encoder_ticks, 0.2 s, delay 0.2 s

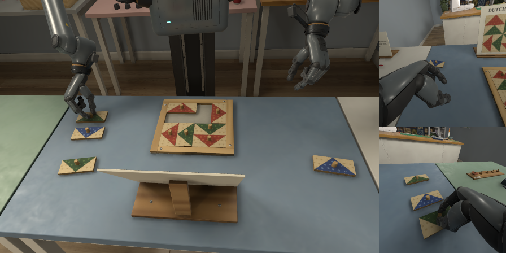R joints 93 130 -126 137 -143 34 -69, 389 -367 24, 30 35 -89, 68 -73 -6, 0, tips 17 33 123, 24 57 125, 6 44 70, -13 40 62. L joints 86 128 -104 129 -82 32 -137, 431 308 132, 5 -45 -89, -94 -33 11, 15, tips 17 -25 124, 25 -68 125, 6 -43 75, -13 -40 66. Torso joints 626. Camera 1103 20 620, -72 -4 -69, 1 100 -7
3102,3532,619,3608,417,2434,1258,0,17,33,123,24,57,125,6,44,70,-13,40,62,3028,3508,867,3519,1115,2411,493,15,17,-25,124,25,-68,125,6,-43,75,-13,-40,66,626

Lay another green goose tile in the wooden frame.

3120,3536,693,3626,528,2494,1194,0,17,36,122,24,53,124,6,44,68,-13,41,61,3028,3505,868,3516,1116,2412,493,15,17,-24,124,26,-69,125,6,-43,74,-13,-40,66,625
